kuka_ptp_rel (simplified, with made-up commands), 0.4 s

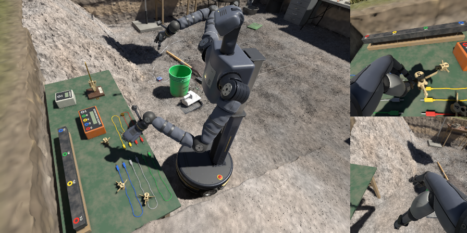R joints 49 120 -48 136 61 -72 127, 367 -521 1153, 45 4 -89, 9 -100 1, 96, tips 15 -12 123, 21 106 124, 4 106 125, -13 107 122, -28 104 102. L joints 26 16 -30 94 0 -75 78, 628 138 896, 26 -35 -90, -79 -61 0, 0, tips 15 -41 123, 16 -56 124, 7 -45 63, -10 -42 56, -22 -41 51. Torso joints 760. Base. Camera 495 875 1831, -14 -67 -72, -98 17 4

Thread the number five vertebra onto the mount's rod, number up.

R: PTP_REL {A1 0.06, A2 0.13, A3 0.05, A4 0.03, A5 0.14, A6 0.01, A7 -0.11}
L: PTP_REL {A1 0.01, A2 -0.13, A3 -0.07, A4 -0.16, A5 -0.11, A6 0.08, A7 0.06}
SET_base({forward 0.0, left 0.0, turn_left -14.16})
